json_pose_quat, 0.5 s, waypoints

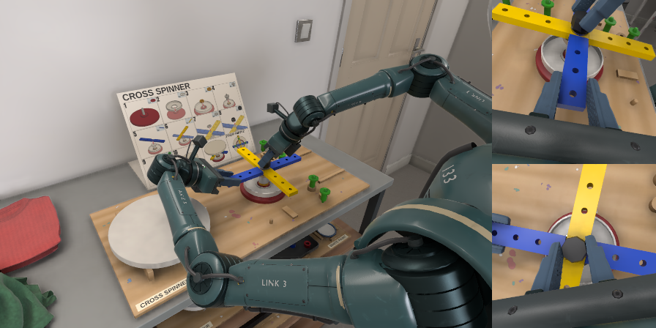R 569 29 119, 48 18 -86, 35 -94 0, 29. L 574 143 95, -4 -90 -44, -100 4 1, 30. Base. Camera 3 531 588, 67 -51 -54, -59 -81 3
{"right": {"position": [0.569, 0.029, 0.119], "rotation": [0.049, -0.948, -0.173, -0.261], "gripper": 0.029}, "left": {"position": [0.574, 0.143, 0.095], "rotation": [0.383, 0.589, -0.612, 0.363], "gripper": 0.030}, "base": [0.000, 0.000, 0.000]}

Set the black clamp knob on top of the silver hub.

{"right": {"position": [0.568, 0.030, 0.116], "rotation": [0.002, -0.966, -0.007, -0.260], "gripper": 0.043}, "left": {"position": [0.574, 0.143, 0.094], "rotation": [0.383, 0.590, -0.611, 0.363], "gripper": 0.026}}
